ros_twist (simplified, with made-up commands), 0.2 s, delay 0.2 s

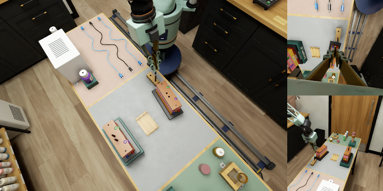R 656 38 201, 22 21 -95, -70 71 0, 6. Base. Camera 1054 95 815, -36 -12 -93, -19 98 -6

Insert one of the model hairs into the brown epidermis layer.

twist: {linear: {x: 0.163, y: 0.135, z: 0.002}, angular: {x: 0.01, y: 0.00, z: -0.18}}
gripper: {position: 0.000}
cmd_vel: {linear: {x: 0.000, y: 0.000}, angular: {z: 0.00}}
